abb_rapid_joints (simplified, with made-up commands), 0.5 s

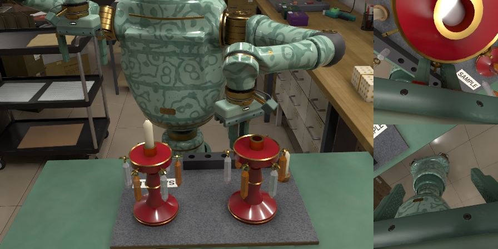R joints 136 40 -97 115 -95 116 -144, 383 -151 322, 0 0 -100, 0 -100 0, 110. L joints 102 58 -88 104 132 -117 -49, 482 306 171, 0 0 -100, 72 -69 0, 16. Torso joints 301. Base. Camera 1252 421 670, -83 -26 -50, -29 96 -3
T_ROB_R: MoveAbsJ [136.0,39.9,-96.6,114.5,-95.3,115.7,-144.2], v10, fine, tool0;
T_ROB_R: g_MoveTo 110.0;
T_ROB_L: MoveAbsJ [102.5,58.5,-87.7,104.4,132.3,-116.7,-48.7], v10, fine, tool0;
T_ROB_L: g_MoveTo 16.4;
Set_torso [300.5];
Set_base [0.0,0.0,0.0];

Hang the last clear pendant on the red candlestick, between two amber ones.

T_ROB_L: MoveAbsJ [102.7,58.4,-87.7,104.4,132.5,-116.9,-48.6], v10, fine, tool0;
T_ROB_L: g_MoveTo 33.4;
